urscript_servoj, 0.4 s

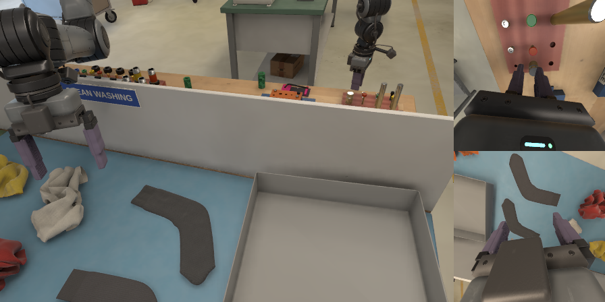R joints 25 -2 -1 92 -6 -103 7, 598 -221 386, 24 0 -97, 0 -100 0, 94. L joints 9 81 -95 82 -4 0 -43, 69 606 98, 0 0 -100, 72 -69 0, 25. Torso joints 786. Base. Camera 1017 15 727, -75 6 -66, 16 98 -9
servoj([0.4349, -0.0267, -0.0187, 1.5992, -0.1024, -1.7901, 0.1225]) # right
rq_move(0) # right
servoj([0.1590, 1.4198, -1.6638, 1.4242, -0.0688, -0.0018, -0.7516]) # left
rq_move(188) # left
set_torso([0.786])
set_base([0.000, 0.000, 0.0000])

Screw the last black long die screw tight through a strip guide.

servoj([0.1368, 1.3345, -1.5756, 1.0646, -0.1391, 0.2654, -0.2857]) # left
set_base([0.000, 0.000, -0.0004])
